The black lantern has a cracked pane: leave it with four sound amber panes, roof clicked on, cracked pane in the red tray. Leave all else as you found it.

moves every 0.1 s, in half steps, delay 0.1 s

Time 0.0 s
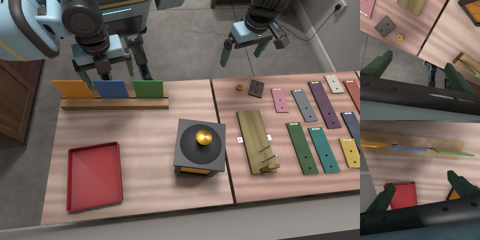C566 R454624336500600501594500535110e378581322 L551620356500600499406499466110e563571432

hold
B500501499
B501505496
B503511492
B504516488
B505521484
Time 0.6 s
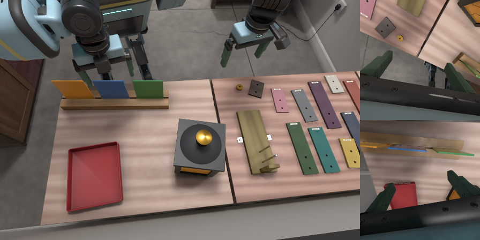C566 R455624336500600501594499533110e380581323 L552620354500600499406500467110e567571429

B507525481
B508529478
B508531476
B509534474
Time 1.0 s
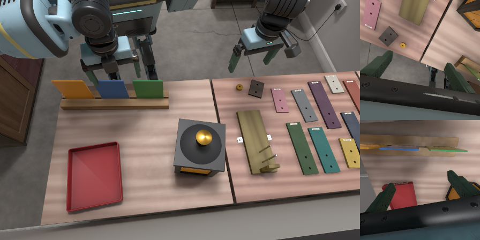C566 R460624335500600501596499527110e385581328 L558620347500600499404500473110e579571421

B509535473
B509536472
B510536472
B510535473
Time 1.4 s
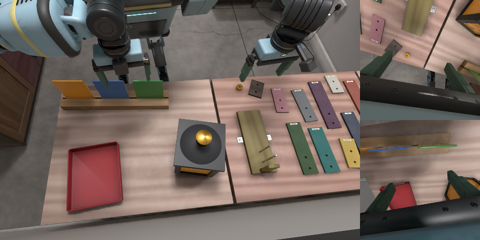C566 R467624334500600501598500519110e392581333 L566620338500600499402499481110e593571410

B509532475
B508530477
B507527479
B506524481
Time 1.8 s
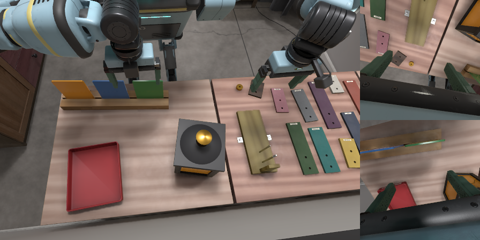C566 R474624332500600501599500511110e398581337 L573620329500600499401499489110e604571399

B505519485
B504515489
B502510493
hold
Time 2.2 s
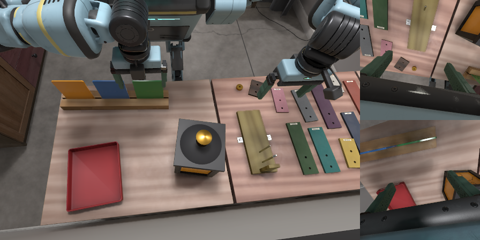C566 R478624331500600501600500507110e402581339 L576620323499600499400499493110e610571393

hold
hold
hold
hold
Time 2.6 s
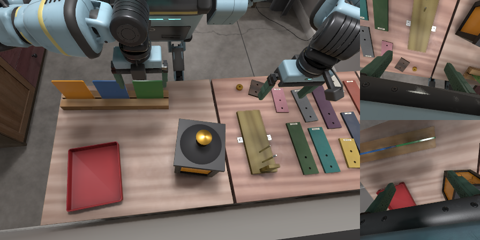C566 R477624331500600501600500507110e401581339 L576620323500600499400499493110e610571393

hold
hold
R500502498502504498460 L492500495496504502466
R504506496504510496460 L483500491494510504500
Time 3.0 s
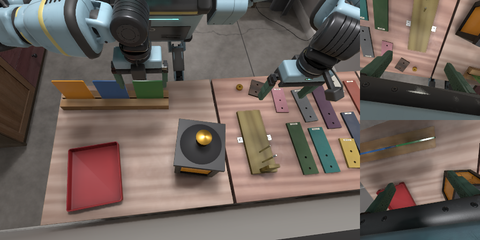C566 R478624331500600501600499507110e401581338 L576620323499600499400499493110e610571393

R506510494507518492460 L469498482488518505500
R509512491509526489460 L458496475483524507500
R511514489513530487465 L452496472481526509500
R511514489513530487500 L448496472479528511500
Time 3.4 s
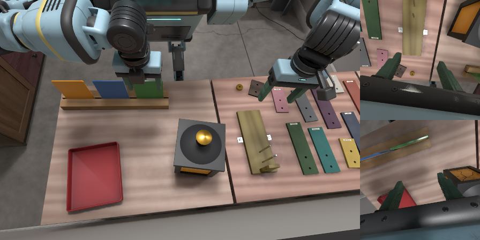C566 R479626330507600506599493491057e400585338 L569620319494599489400495508076e609571391

R511514489513532487500 L448496472477530510500
R513514489513532487500 L448496472477530510500
R513514487511532487500 L448496472479530511500
R511514487511532487500e482514501 L446496472479530511500
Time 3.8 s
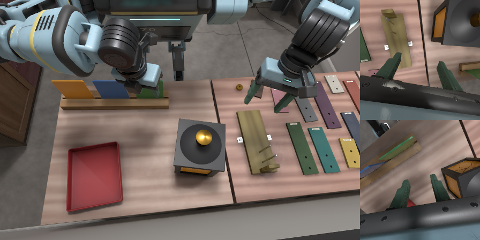C566 R482629327519597513593486466044e397589337 L557619313483595476406491532076e609572389

R511514487513530485500e480512503 L446496472479530511500
R511514487513530485500e482518501 L446494474479530511500
R511516487513532487500 L448494474479530511500
R513514487513532487500 L448496474479528511500
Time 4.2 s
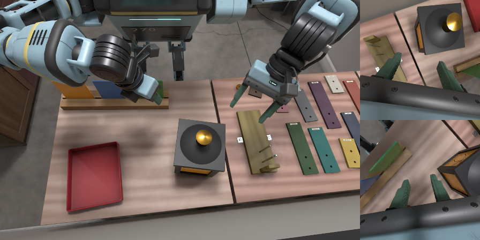C566 R484633324533593516580481443044e392593337 L545618307469589467416491554076e608574386

R513512485511532487500 L448496474479528511500
R511514485511532487500 L446494474479530511500
R511514485513532487500 L448494476479528511500
R511514485513530487500 L453494479481526509500
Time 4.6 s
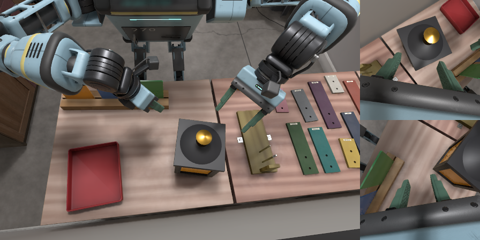C566 R487636321545588515562481424044e389597337 L533617301455581462431496572076e607577381

R511512485511530485500 L465496483485520507500
R511512485511532487500 L479498490490512505500
R511512485513532487500 L490498495
R511512485513530487500e486508505
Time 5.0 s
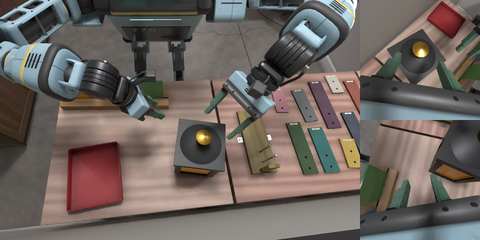C566 R490639317557581510540484410044e385601338 L527616298446574460441500581076e606579378

R509514483513530487500 L500500500
R509514483511532487500
R509514485511532487500
R511512483513532487500 L500500500
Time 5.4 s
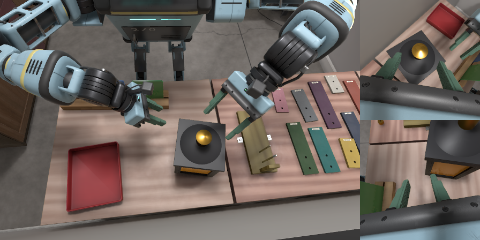C566 R492642314567574503516490402044e382603339 L527616298446574460441500581076e606579378

R509512483513530487500
R507512484511528487500
R505508488507520490500 L500500500500502500500
R505504492504512494500
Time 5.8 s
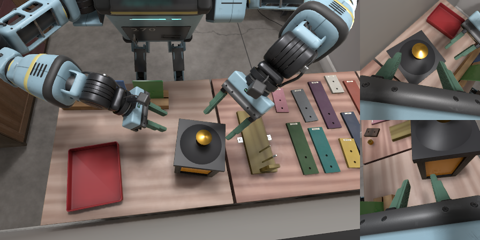C566 R494644310573568494493499400044e381605340 L527616298446574460441500581076e606579378

R502502496502506498500
hold
hold
R500500502500500500500
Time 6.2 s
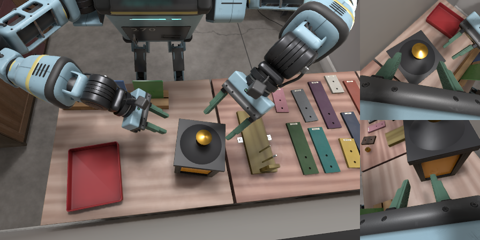C566 R494645310574567492489500401044e381605340 L527616298446574461441500581076e606579378

hold
hold
R506504498500500500492 L494506496500500500488
R512510497 L489512491
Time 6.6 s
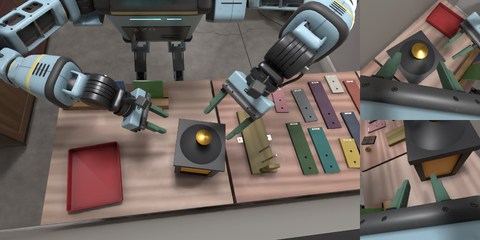C566 R495645310574567492489500401041e381605340 L526616298446574461441500581071e606579378

R520518497 L481522485
R526522498 L475530480
R530522496 L473534480
R532520496e529496488 L473532480500498502500
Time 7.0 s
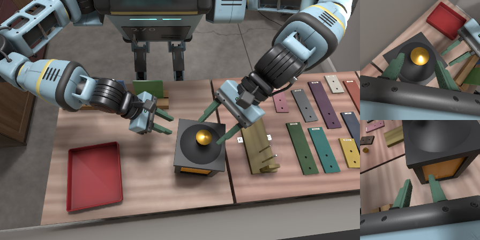C566 R500649309574567492489500401036e386607337 L521622294446574461441500581064e602580373

R528514498e527496490 L475530482e484512475
R522510498 L481526487
R514508499 L487520491
R508502499 L490510493
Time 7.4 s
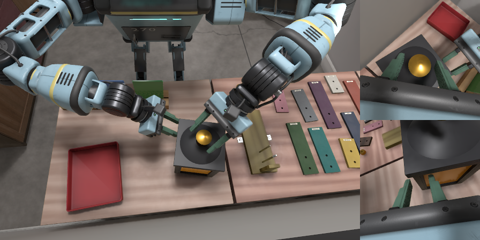C566 R505652309574567492489500401036e391607335 L517628290446574460441500581064e599582368

L494506498
R502500500
hold
R500500500500500500464 L502500500500500500460
L502500500500500500460
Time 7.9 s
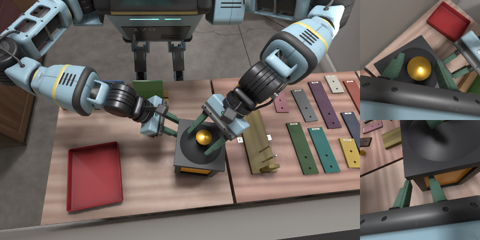C566 R506652309574567492489500401036e391607335 L516629290446574460441500581064e599582368

L500500500500500500460
L500500500500500500460
L498500500500500500490
L500500500500500500490
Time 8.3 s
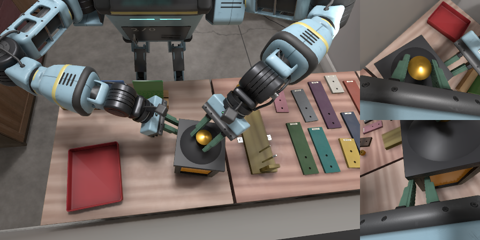C566 R506652309574567492489500401019e391607335 L517629290446574460441500581042e599582368

L500500500500500500490
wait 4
R500502498 L500496500
R500504498 L500490500
R500506498 L500482500
L502472502
R500508498 L502472500
L500468498
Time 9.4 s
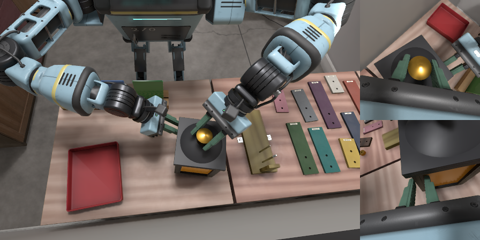C566 R506652309574567492489500401019e391607335 L517624290446574460441500580042e599580369

L498472498
L498480498
hold
hold
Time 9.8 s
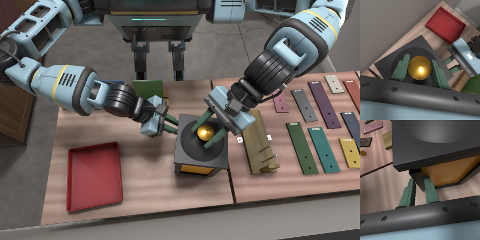C566 R506652309574567492489500401019e391607335 L516620290446574460441500581042e598579369

hold
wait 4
R500500500500500500500
hold
L500498498
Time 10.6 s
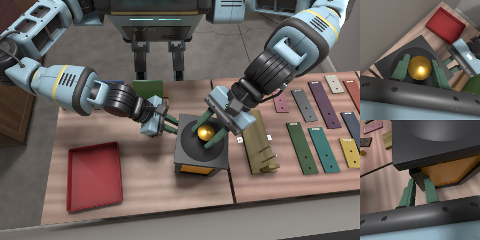C566 R506652309574567492489500401019e391607335 L516620290446574460441500581042e598579369

hold
R500500498500500500513 L502500500
L506500500
R498500502 L520498501
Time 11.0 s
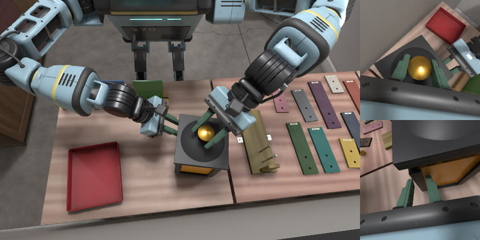C566 R506652308574567492489500401032e391608335 L517620290446574460441500581042e598579369

R492496503500500504500 L542496501
R486484503499500510500 L568494503
R484466503501500514500 L590494503
R490452503503502518500 L604496504
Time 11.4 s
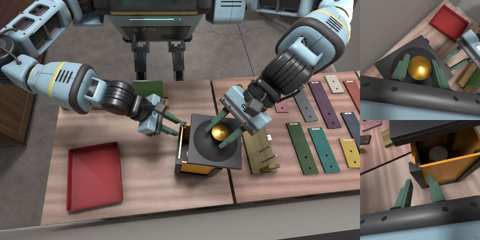C566 R503648309570571492489500401032e391603336 L531619290446574460441500581042e605583375

R508442501502502522500 L608496504
R530446498502500526500 L604494502
R555462494502500528500 L600494501
R571480493502500526500 L586496502
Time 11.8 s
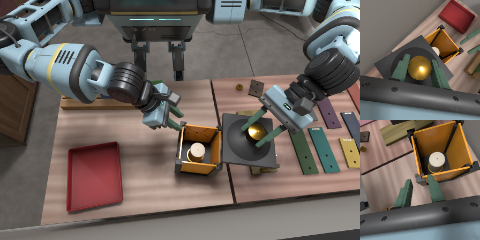C566 R509637308555583493489500401032e404592334 L554618291446574460441500581042e613588383

R575494493502500522500 L562496503
R565500493503500518500e604480504 L536496501
R545502493501500514500e574488507 L514496499
R526502496499502508500
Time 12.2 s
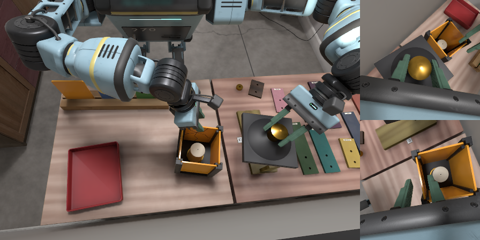C566 R523637307542590495489500401032e426588335 L563618291446574460441500581042e615590385

R512502499
R502500500500500500500
hold
hold
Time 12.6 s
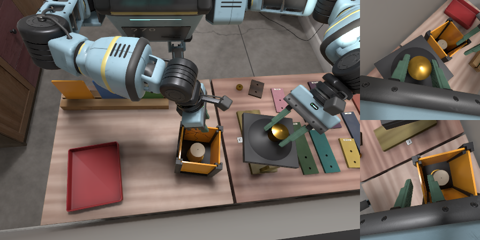C566 R524637307541591495489500401032e429588335 L563617291446574460441500580042e615590385

hold
hold
L500498502
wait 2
R500510500500500500490
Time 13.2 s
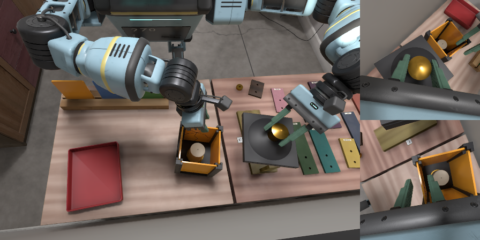C566 R524637307541591495489500401032e428588335 L563617291446574460441500580042e615590386

R498520500
R496534500
R496542500
R498544500
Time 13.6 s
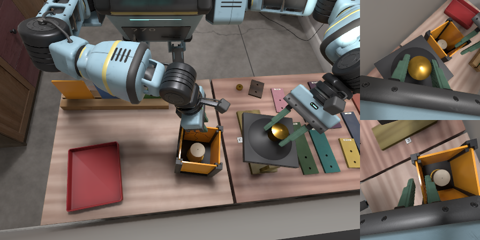C566 R524642307541591495489500401022e428591334 L563617291446574460441500580042e615590386

R500540500500498500500
R500528500
R500518502
R500508500
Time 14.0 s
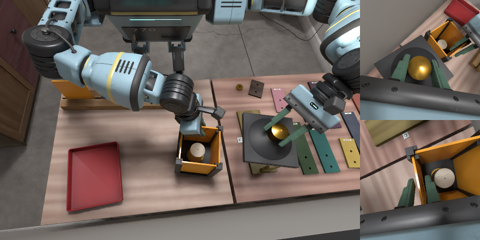C566 R524650307541591496490500401022e427595333 L563617291446574460441500580042e615590386

hold
hold
R500500500500500500478
hold
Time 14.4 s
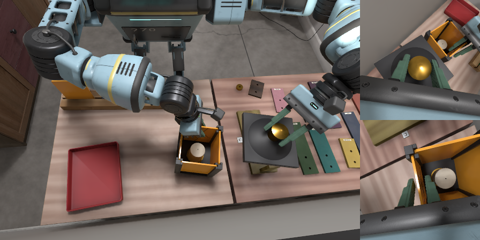C566 R524651307541591496490500401014e427595333 L563617291446574460441500580042e615590386

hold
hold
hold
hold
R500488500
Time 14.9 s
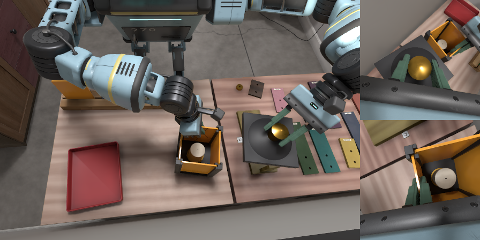C566 R524651307541591496490500401004e428595333 L563617291446574460441500580042e615590386

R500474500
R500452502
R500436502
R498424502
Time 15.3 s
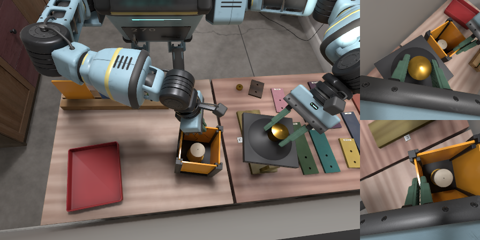C566 R524641307541591495490500401005e427591334 L563617291446574460441500580042e615590386

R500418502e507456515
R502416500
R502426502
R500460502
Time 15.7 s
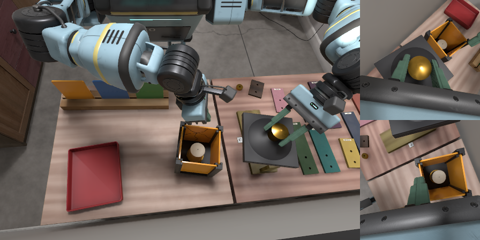C566 R524623307541591495490500401000e429582337 L563617291446574460441500580042e615590386

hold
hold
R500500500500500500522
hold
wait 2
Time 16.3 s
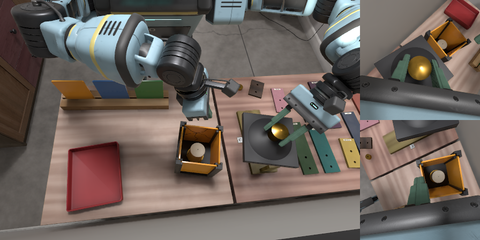C566 R524622307541591496490500401000e429582337 L563617291446574460441500580042e615590386

hold
hold
hold
hold
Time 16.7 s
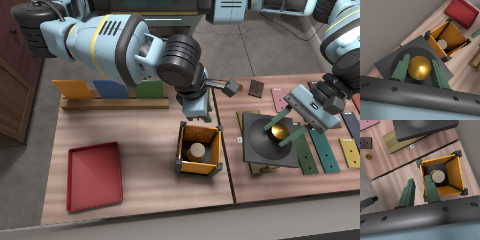C566 R524622307541591496490500401022e429582337 L563617291446574460441500580042e615590386

R500502500
R500510500
R500522500
R500538498
R498554498
